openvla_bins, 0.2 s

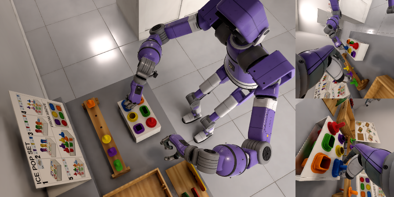R -103 24 1225, -59 40 70, 7 89 -45, 18, tips 15 23 124, 15 67 125, 7 44 71, -10 40 65. L 71 214 1004, -63 46 63, 22 88 -42, 32, tips 15 -14 124, 15 -80 126, 7 -43 74, -10 -40 66. Base. Camera 1234, 3 -44 -90

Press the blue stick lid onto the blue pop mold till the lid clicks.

126 123 118 128 128 128 43 129 130 128 128 128 128 127 128 128 128 128 128 128 128 128 128 128 128 86 128 128 128 128 128 128 128 128 128 128 128 128 128 128 128
